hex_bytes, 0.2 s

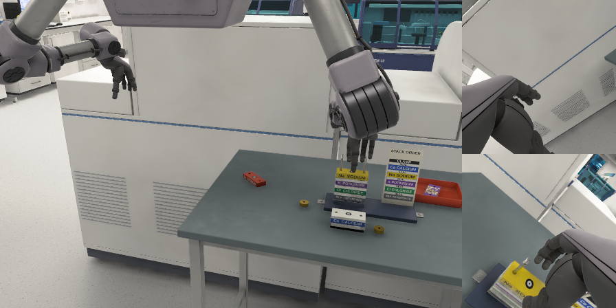R 354 483 1098, 1 100 0, 22 0 98, 52, tips 15 14 124, 24 81 125, 5 80 125, -14 80 122, -34 78 110. L -372 339 1390, 0 100 0, -27 0 -96, 96, tips 15 12 123, 26 -105 124, 5 -106 125, -16 -106 122, -40 -102 103. Base. Camera 628, 0 38 92, 100 1 0

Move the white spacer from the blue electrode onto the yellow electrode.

7F77F46978008008004918007B47FF8078577FF8008597FE7F88608007EF851801800800800800800800000800800800800800800800800800800800800800800800800800800
